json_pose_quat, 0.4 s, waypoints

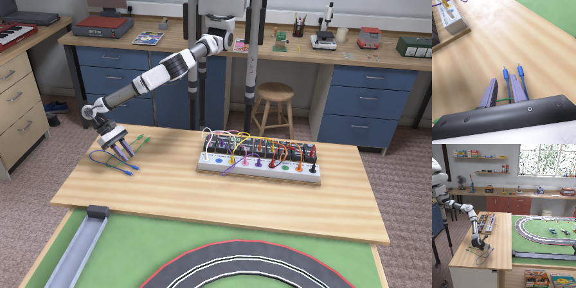R 768 -283 49, 25 67 -70, 93 -36 0, 28. Base. Camera 1780 203 890, -80 -11 -58, -15 99 2
{"arm": {"position": [0.768, -0.283, 0.049], "rotation": [0.220, -0.761, -0.522, -0.317], "gripper": 0.028}, "base": [0.000, 0.000, 0.000]}

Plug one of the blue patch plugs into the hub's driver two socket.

{"arm": {"position": [0.781, -0.258, 0.022], "rotation": [0.224, -0.755, -0.529, -0.315]}}
